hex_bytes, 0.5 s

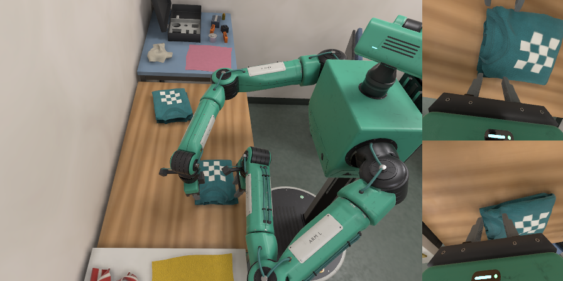R -6 942 548, 20 98 8, -8 -6 100, 44. L 147 944 566, -21 98 2, -7 -4 100, 44. Base. Camera 999, 4 76 65, 100 -5 0

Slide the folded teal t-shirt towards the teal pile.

83081785580080080098B7E37FE8577F17FE7FC98A800800800
